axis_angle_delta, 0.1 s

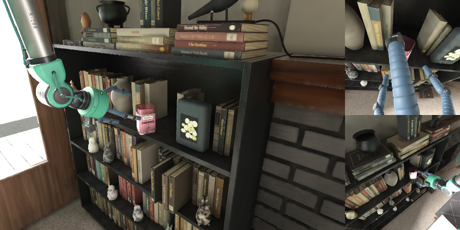R 672 -41 414, 90 1 -44, 35 -62 70, 126. Camera 162 -711 715, 71 61 -36, 65 -76 1

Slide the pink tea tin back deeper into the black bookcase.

position: 0.6 -0.7 -0.2; rotation: 0.80 -0.54 0.27 9.0
